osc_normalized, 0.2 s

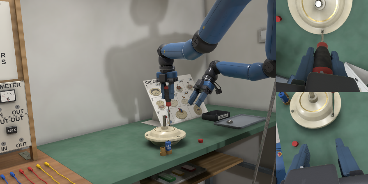R 468 -214 166, 33 58 -74, 87 -50 0, 50. L 568 -122 211, -1 0 -100, 100 -9 -1, 30. Base. Camera -78 1168 438, 53 -84 -14, -85 -53 -6

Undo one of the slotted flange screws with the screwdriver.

[0.000, 0.000, 0.000, 0.000, 0.000, 0.000, -0.06, 0.000, -0.001, 0.025, 0.000, 0.004, 0.445, 1.00, 0.000, 0.000, 0.000]
